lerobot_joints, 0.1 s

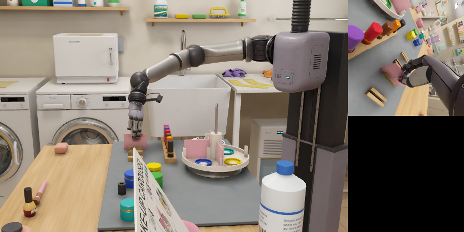R joints 83 41 80 55 -58 -46 -64, 646 -205 66, 15 -8 -98, 50 87 0, 7, tips 13 30 104, 20 50 105, 6 50 105, -8 34 55. Torso joints 833. Base. Camera 1294 948 486, -56 -79 -26, -82 58 1
{"j1.pos": 83.3, "j2.pos": 40.6, "j3.pos": 80.1, "j4.pos": 54.6, "j5.pos": -57.6, "j6.pos": -45.6, "j7.pos": -64.2, "grip.pos": 9, "thumb_x.pos": 12.6, "thumb_y.pos": 30.1, "thumb_z.pos": 104.3, "index_x.pos": 19.7, "index_y.pos": 50.3, "index_z.pos": 105.0, "middle_x.pos": 5.5, "middle_y.pos": 49.6, "middle_z.pos": 105.1, "ring_x.pos": -8.4, "ring_y.pos": 33.8, "ring_z.pos": 55.4, "t1.pos": 833.3, "forward.pos": 0.0, "left.pos": 0.0, "turn_left.pos": 0.0}

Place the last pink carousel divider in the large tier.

{"j1.pos": 82.8, "j2.pos": 40.4, "j3.pos": 80.2, "j4.pos": 54.2, "j5.pos": -57.3, "j6.pos": -45.3, "j7.pos": -64.7, "grip.pos": 8, "thumb_x.pos": 12.5, "thumb_y.pos": 29.9, "thumb_z.pos": 105.0, "index_x.pos": 19.8, "index_y.pos": 48.7, "index_z.pos": 105.5, "middle_x.pos": 5.6, "middle_y.pos": 49.4, "middle_z.pos": 105.5, "ring_x.pos": -8.4, "ring_y.pos": 34.0, "ring_z.pos": 54.6, "t1.pos": 833.4, "forward.pos": 0.0, "left.pos": 0.0, "turn_left.pos": 0.0}
